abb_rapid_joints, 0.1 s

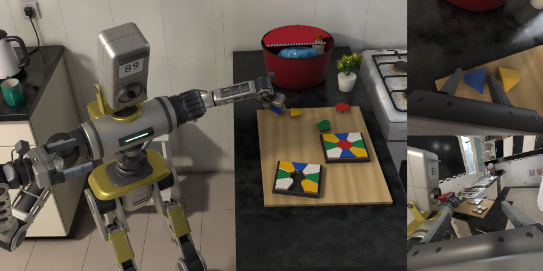R joints 64 49 0 100 -41 88 -21, 333 -217 1314, -4 99 -9, 100 5 3, 110. L joints -55 17 85 106 -151 85 57, -107 684 859, -28 50 -82, 88 48 0, 57. Torso joints 381. Base. Camera 1400 -375 2131, -72 34 -61, 47 88 -7
T_ROB_R: MoveAbsJ [64.3,49.3,-0.4,99.8,-40.6,88.2,-21.3], vmax, fine, tool0;
T_ROB_R: g_MoveTo 110.0;
T_ROB_L: MoveAbsJ [-54.8,16.8,84.7,105.8,-151.1,84.7,57.0], vmax, fine, tool0;
T_ROB_L: g_MoveTo 56.7;
Set_torso [380.8];
Set_base [0.0,0.0,0.0];

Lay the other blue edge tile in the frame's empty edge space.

T_ROB_L: MoveAbsJ [-54.7,16.8,84.6,105.7,-151.2,84.6,57.0], vmax, fine, tool0;
T_ROB_L: g_MoveTo 32.7;
